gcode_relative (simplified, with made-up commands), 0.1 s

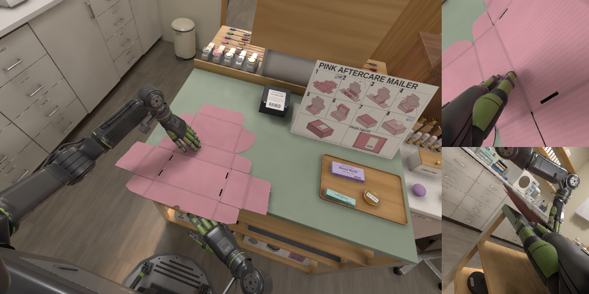R 279 -118 830, 25 39 -88, 46 76 47, 30, tips 55 104 74, 27 143 97, 5 154 102, -18 145 97, -39 121 88. L 554 134 874, -3 31 -95, -14 94 31, 30, tips 56 -104 74, 27 -143 97, 4 -154 101, -18 -145 98, -39 -121 88. Base. Camera 146 -167 1580, 54 13 -83, 32 -95 5

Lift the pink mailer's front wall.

T1 G91 G1 X12.0 Y-1.6 Z20.5 A-0.1 B0.0 C2.1 S29.2
T2 G91 G1 X0.0 Y0.0 Z0.0 A0.0 B0.0 C0.0 S27.5
